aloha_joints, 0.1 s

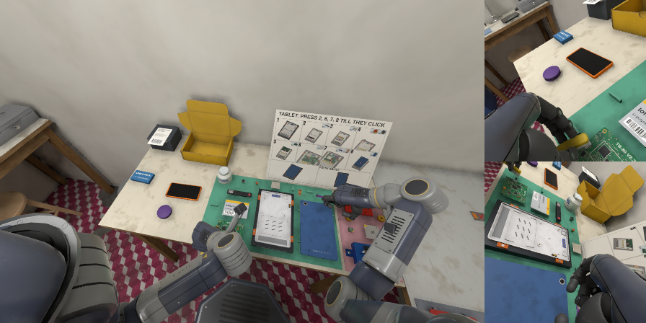R joints 15 19 13 97 36 -113 -78, 419 -249 110, 0 0 -100, 42 91 0, 17, tips 17 24 107, 17 69 108, 6 43 74, -10 40 66, -21 39 60. L joints -45 -14 -6 115 -41 -111 122, 293 147 55, 25 -6 -97, -22 -98 0, 8, tips 15 -34 124, 24 -57 125, 6 -58 125, -10 -43 56, -22 -42 51. Torso joints 644. Base. Camera 107 13 696, 62 11 -78, 18 -98 0
[-0.792, -0.246, -0.107, 2.006, -0.723, -1.932, 2.136, 0.08, 0.015, -0.034, 0.124, 0.024, -0.057, 0.125, 0.006, -0.058, 0.125, -0.010, -0.043, 0.056, -0.022, -0.042, 0.051, 0.270, 0.326, 0.225, 1.698, 0.629, -1.969, -1.353, 0.18, 0.017, 0.024, 0.107, 0.017, 0.069, 0.108, 0.006, 0.043, 0.074, -0.010, 0.040, 0.066, -0.021, 0.039, 0.060, 0.644, 0.000, 0.000, 0.000]

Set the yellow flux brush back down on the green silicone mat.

[-0.782, -0.226, -0.101, 1.996, -0.722, -1.939, 2.127, 0.00, 0.019, -0.054, 0.116, 0.021, -0.045, 0.121, 0.005, -0.048, 0.120, -0.010, -0.043, 0.056, -0.021, -0.041, 0.052, 0.270, 0.326, 0.225, 1.698, 0.629, -1.969, -1.354, 0.18, 0.017, 0.024, 0.106, 0.017, 0.069, 0.108, 0.006, 0.044, 0.074, -0.010, 0.040, 0.066, -0.021, 0.039, 0.059, 0.644, 0.000, 0.000, 0.000]
